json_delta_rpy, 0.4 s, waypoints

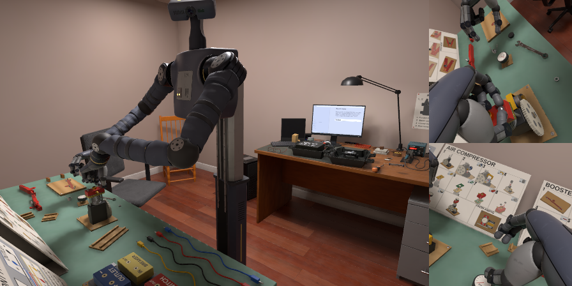R 498 -280 983, 29 51 -81, 83 29 47, 46, tips 15 16 124, 24 77 126, 7 77 126, -10 40 66, -21 39 60. L 471 -63 985, 0 0 -100, -25 97 0, 1, tips 18 -33 106, 19 -55 108, 6 -44 72, -10 -40 64, -22 -40 58. Base. Camera 637 977 1383, -54 -81 -23, -83 56 -2

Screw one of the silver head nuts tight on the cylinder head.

{"right": {"position": {"x": -0.2, "y": -0.5, "z": -0.3}, "thumb": {"thumb_x": -0.1, "thumb_y": 0.1, "thumb_z": 0.0}, "index": {"index_x": 0.0, "index_y": -0.2, "index_z": 0.0}, "middle": {"middle_x": 0.0, "middle_y": 0.8, "middle_z": -0.1}, "ring": {"ring_x": 0.0, "ring_y": -0.1, "ring_z": 0.0}, "little": {"little_x": 0.2, "little_y": 0.0, "little_z": 0.0}}, "left": {"position": {"x": -0.9, "y": -3.1, "z": -1.8}, "rotation": {"roll": 0.5, "pitch": 0.0, "yaw": -21.9}, "grip": 0.00, "thumb": {"thumb_x": 0.2, "thumb_y": -5.2, "thumb_z": -2.8}, "index": {"index_x": 0.8, "index_y": 6.0, "index_z": -3.7}, "middle": {"middle_x": 0.0, "middle_y": 0.0, "middle_z": -4.6}, "ring": {"ring_x": 0.0, "ring_y": 0.0, "ring_z": -4.9}, "little": {"little_x": 0.6, "little_y": -0.1, "little_z": -3.6}}}
